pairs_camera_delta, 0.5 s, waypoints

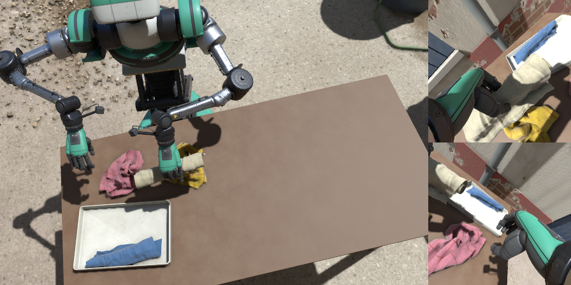R -453 62 1286, 8 54 84, 10 83 -55, 40, tips 15 19 124, 21 74 125, 4 74 125, -13 74 122, -28 77 109. L -161 110 1264, 8 47 88, -10 -87 48, 26, tips 19 -15 125, 20 -58 126, 3 -54 127, -12 -52 122, -28 -88 109. Base. Camera 2154, -7 -42 -91

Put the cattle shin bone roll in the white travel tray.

R: position x=+0 y=+0 z=+0 grip=-1 thumb thumb_x=+0 thumb_y=+0 thumb_z=+0 index index_x=+0 index_y=+0 index_z=+0 middle middle_x=+0 middle_y=+0 middle_z=+0 ring ring_x=+0 ring_y=+0 ring_z=+0 little little_x=+0 little_y=+0 little_z=+0 | L: position x=+0 y=-1 z=+0 grip=-15 thumb thumb_x=-2 thumb_y=-28 thumb_z=-6 index index_x=+0 index_y=+14 index_z=-5 middle middle_x=+1 middle_y=+10 middle_z=-5 ring ring_x=+0 ring_y=+3 ring_z=+0 little little_x=+0 little_y=-1 little_z=-1 | base forward=+1 left=-22 turn_left=-0.4
